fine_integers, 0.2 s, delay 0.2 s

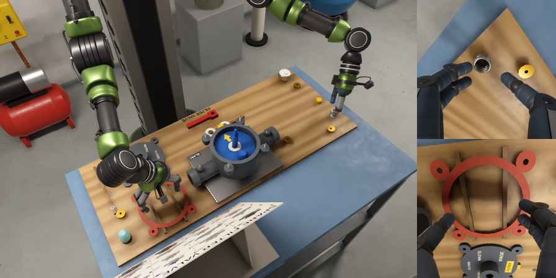R 598 -270 68, 0 0 -100, 0 -100 0, 90, tips 0 -54 146, 12 53 147, -12 53 147. L 612 416 67, 0 0 -100, 67 -74 0, 40, tips 0 29 146, 12 -28 146, -12 -28 146. Base. Camera 1060 -338 903, -54 28 -79, 52 86 -5
59795,-26991,6797,31387,62,-67,9007,0,-5447,14551,1151,5271,14701,-1152,5271,14701,61227,41641,6662,-29326,-11243,21,3998,0,2914,14582,1152,-2768,14638,-1152,-2821,14647,0,0,0

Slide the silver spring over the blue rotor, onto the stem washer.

59794,-26987,6788,31393,62,-72,9070,0,-5475,14548,1152,5293,14658,-1151,5293,14658,61229,42538,4105,-29375,-11113,36,3824,0,2663,14584,1151,-2573,14635,-1152,-2626,14643,10,7,2
